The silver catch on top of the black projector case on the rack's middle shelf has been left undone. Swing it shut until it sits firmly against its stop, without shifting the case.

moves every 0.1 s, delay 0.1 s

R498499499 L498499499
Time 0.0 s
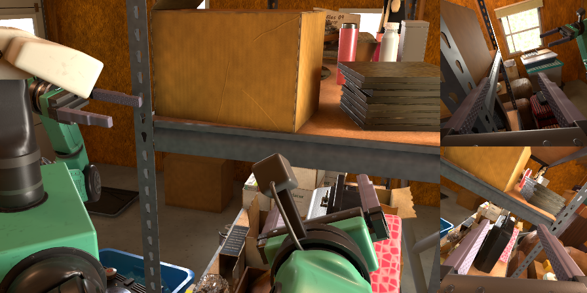C519 R532551358523507597590462481080e502617299 L463546426593507464463515408080e419604480

R499498499498498501500
R500498498496496503500
R500497497493493505500 L499500500
R500496496491490507500
R500496497490489508500
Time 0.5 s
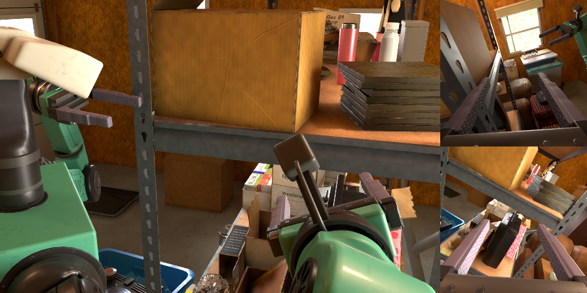C519 R532550357515516598594466492080e504611296 L463546426593507464463515408080e419604480

R500497499490489508500
R500498500491488509500
R499498502492488510500
R499499505493490510500
R500501507495491509500
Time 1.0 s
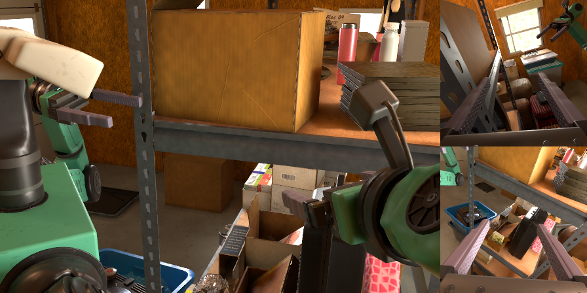C519 R533549357488534593597484518080e506593288 L463546426593507464463515408080e419604480

R500503510497491510500
R500505513499492511494
R500509521501493513500
R499513530503493515487
R499517537506496515500
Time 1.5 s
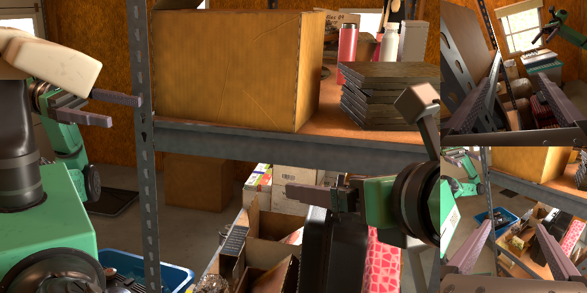C519 R533552365466531589594506534067e508585288 L463546426593507464463515408080e419604480

R499520542508500514494
R497521544510503512500
R497522544511505510494
R498523543511508509500e493527505
R500522544510510508494
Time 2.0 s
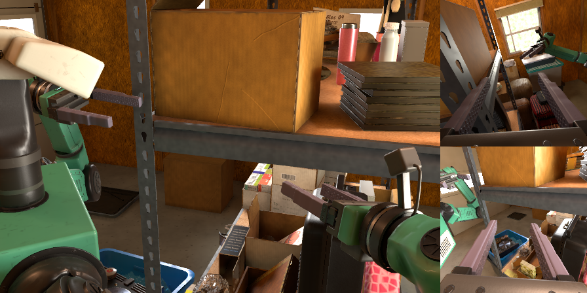C519 R533564389463507593591522534055e509598294 L463546426593507464463515408080e419604480

R501523544510512506500
R502523545510514505492
R502523544508515505500
R502523543507516503500
R502522542506517502500
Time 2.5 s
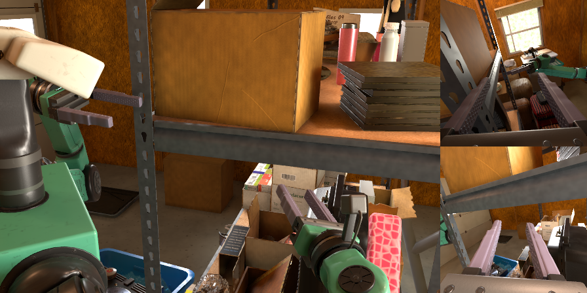C519 R535577413486488598594528517041e505614300 L463546426593507464463515408080e419604480

R503521540505518502500
R504520537503519501500
R504519534502519500500
R504515528501516500500
R503511522499513500500
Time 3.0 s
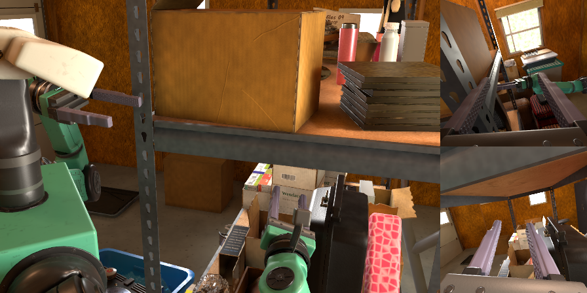C519 R536588435518481596594530488041e502625312 L463546426593507464463515408080e419604480

R503509518499512499500
R505509515499512499500
R505510516497513499500
R505512520496516499500
R505512522495517499500
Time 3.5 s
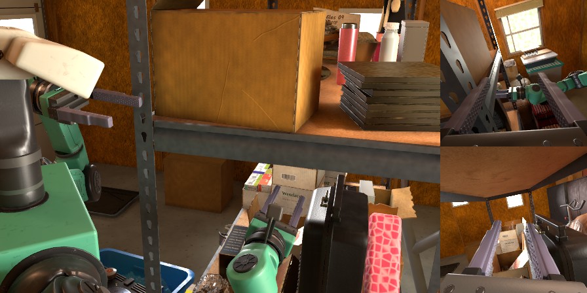C519 R539594446541483590589529465041e513617319 L463546426593507464463515408080e419604480

R504511522493517499500
R504510520492517499500
R505508517492517499500
R505507514492516499500
R505506513492516500500
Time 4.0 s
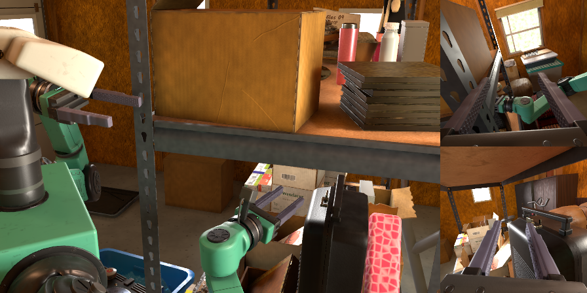C519 R542600457567492574574520436041e513618340 L463546426593507464463515408080e419604480

R505505512491515500500
R505504511490515500500
R504503509490514500500
R504502507491513500500
R503501504493510500500
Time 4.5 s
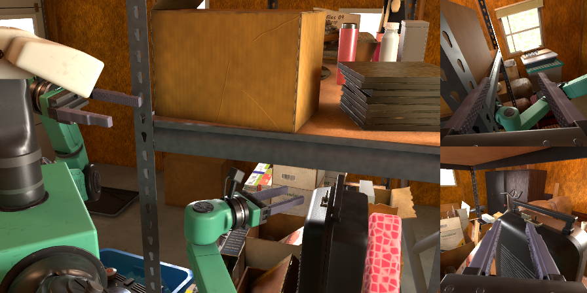C519 R545603464585503553553506415041e507617361 L463546426593507464463515408080e419604480

R502500502495507500500
R501500500497505500500
hold
hold
hold
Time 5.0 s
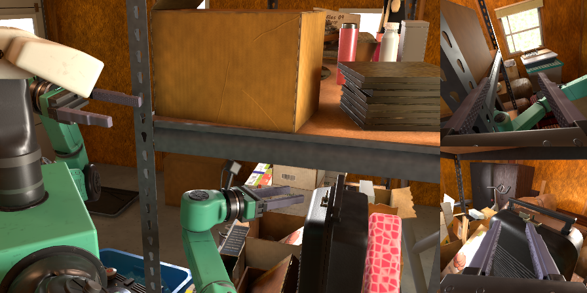C519 R546603466590506544544500410041e503614369 L463546426593507464463515408080e419604480

hold
hold
R499498497
hold
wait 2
R505500499
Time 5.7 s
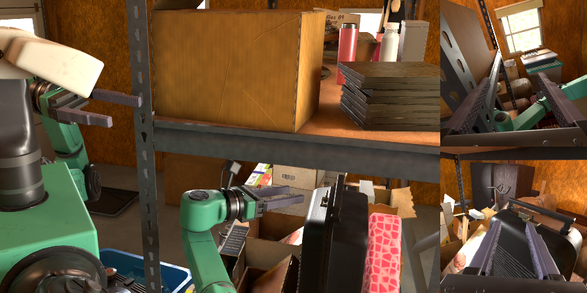C519 R546603466589507544544500410041e503614369 L463546426593507464463515408080e419604480

R511501501
R514502503
R515502504
R513502503
R510501501
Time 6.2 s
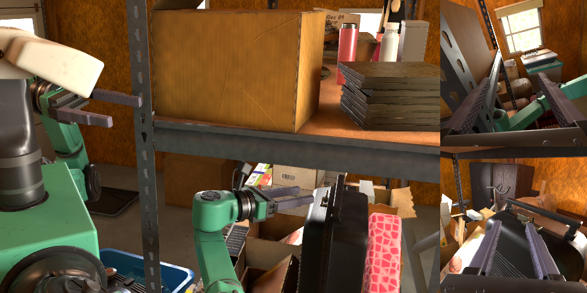C519 R553604468590506544544500410041e504613369 L463546426593507464463515408080e419604480

R509500498
R509499495
R509499494
R509499494
R508499496
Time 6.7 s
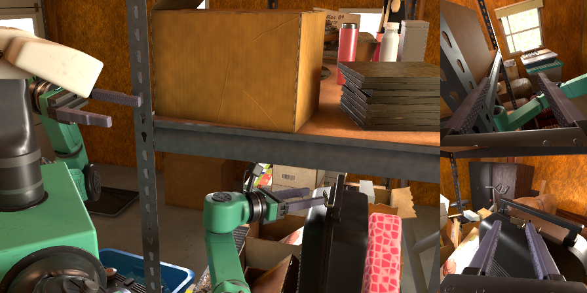C519 R558605467590507544544500410041e505612369 L463546426593507464463515408080e419604480

R507499497
R506499498
R505499498
R504499499
R503499500
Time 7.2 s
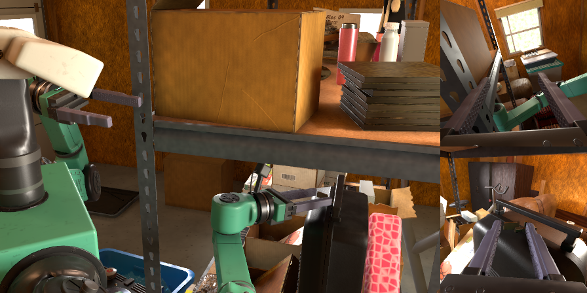C519 R561605466590506544544500410041e507611368 L463546426593507464463515408080e419604480

R501499500
hold
R498495499
R497492498500500500487
R497494497
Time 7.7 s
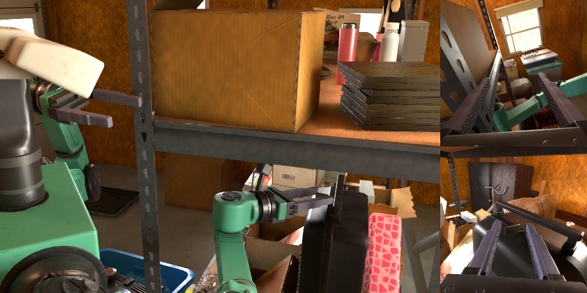C519 R562604467590506544544500410041e507611368 L463546426593507464463515408080e419604480

hold
hold
R500499498
R503499500
R505499501
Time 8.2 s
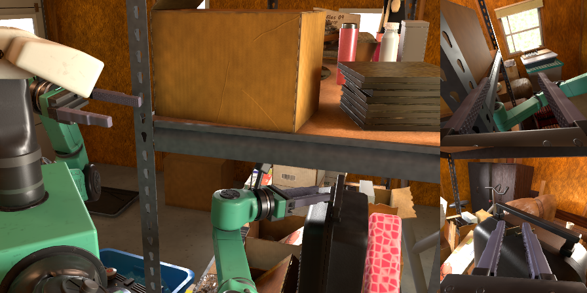C519 R561603467590507544544500410028e507611368 L463546426593507464463515408080e419604480

R504499501
R503499500
hold
hold
hold
R499501498
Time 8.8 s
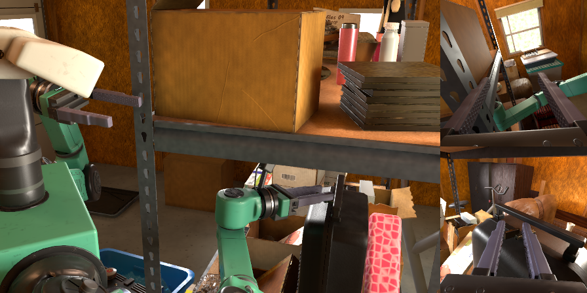C519 R563603468590507544544500410028e507610369 L463546426593507464463515408080e419604480

R499504498
R499506498
R499507499
R500507498500500501481
hold
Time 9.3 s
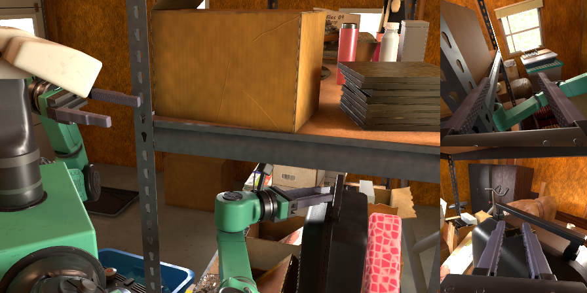C519 R563604468590505544544500410028e506610369 L463546426593507464463515408080e419604480

hold
R501507498
hold
hold
R501506499499498503500
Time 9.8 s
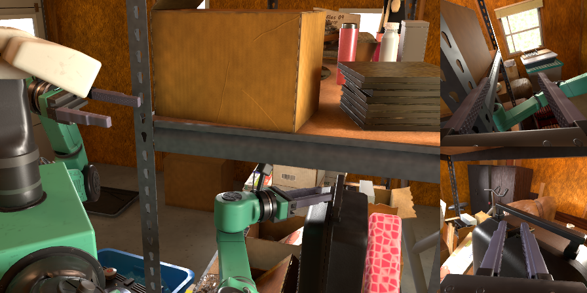C519 R563604468590504544544500410023e506610369 L463546426593507464463515408080e419604480

R500506499499494503500
R500506499499491502500
R500506499499490502500
R500506499499490502500
R500507499499490502500
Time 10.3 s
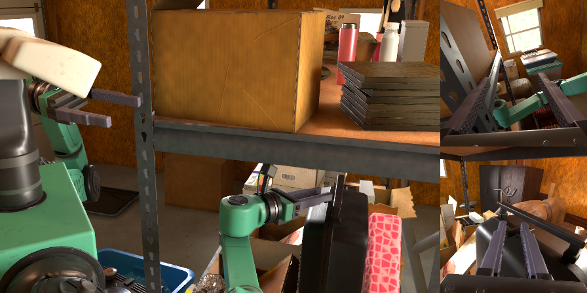C519 R563604468585505553553500415023e509611364 L463546426593507464463515408080e419604480

R500507499499491502500
R500507499499494502500
hold
hold
hold
R500506499499498502510
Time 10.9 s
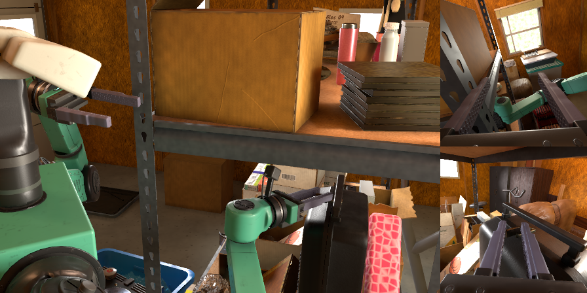C519 R562604468580505560560500420024e511612360 L463546426593507464463515408080e419604480

R500504499499498502509
R496502497
R492501494
R486499489
R480498484
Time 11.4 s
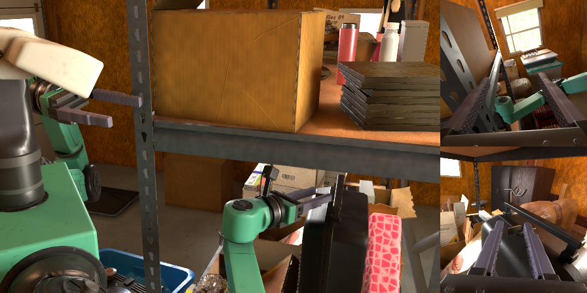C519 R560604466579506561561500421033e512612359 L463546426593507464463515408080e419604480

R474497480
R470497476
R467499474
R467499473500500500540
R467499472500500500540
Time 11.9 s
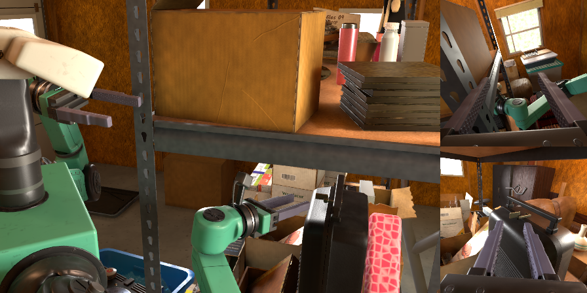C519 R545603455579507561562500421033e511618350 L463546426593507464463515408080e419604480

R467499473500501500540
R467500474500501500540
R469500475500501500513
R475499479
R482499484
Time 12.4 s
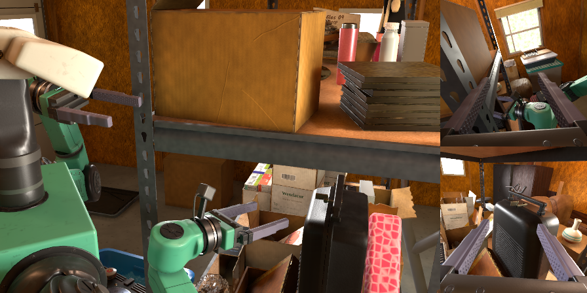C519 R528603442579507561561500421080e508623343 L463546426593507464463515408080e419604480

R490499491
hold
hold
hold
hold
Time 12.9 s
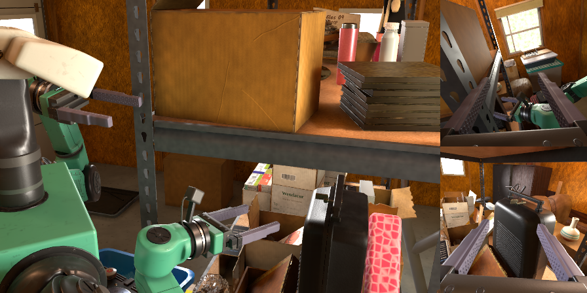C519 R524603439579507561561500421080e507625342 L463546426593507464463515408080e419604480

hold
hold
hold
hold
hold
hold
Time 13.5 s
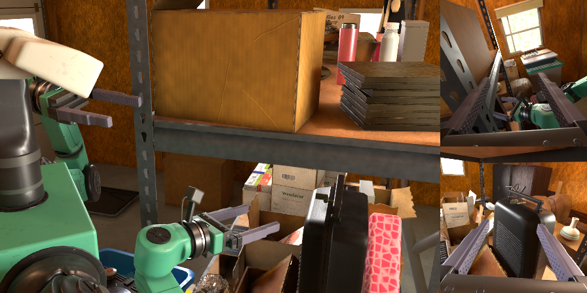C519 R524603439579507561561500421080e507625342 L463546426593507464463515408080e419604480

hold
hold
hold
hold
hold
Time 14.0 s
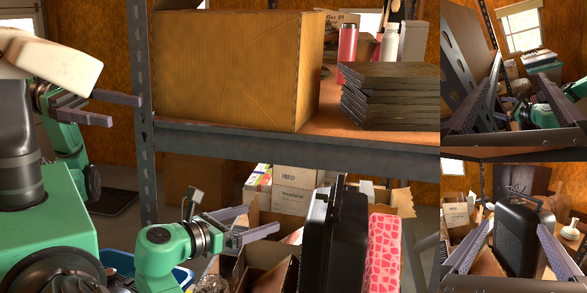C519 R524603439579507561561500421080e507625342 L463546426593507464463515408080e419604480

done
